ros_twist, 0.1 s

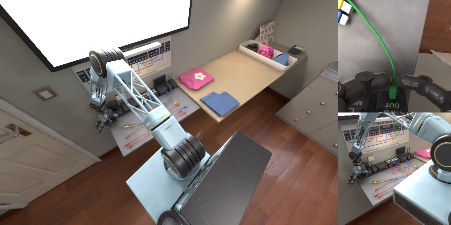R 768 96 30, 2 1 -100, 12 99 1, 13, tips 0 -19 158, 30 124 158, 0 17 160, -30 121 160. Base. Camera -9 151 993, 41 -42 -81, -72 -69 0

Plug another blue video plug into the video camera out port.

twist: {linear: {x: 0.000, y: 0.000, z: 0.000}, angular: {x: 0.00, y: 0.00, z: 0.00}}
gripper: {position: 0.014}
thumb: {thumb_x: 0.000, thumb_y: 0.000, thumb_z: 0.000}
index: {index_x: 0.000, index_y: 0.000, index_z: 0.000}
middle: {middle_x: 0.000, middle_y: 0.000, middle_z: 0.000}
ring: {ring_x: 0.000, ring_y: 0.000, ring_z: 0.000}
cmd_vel: {linear: {x: 0.000, y: 0.000}, angular: {z: 0.00}}
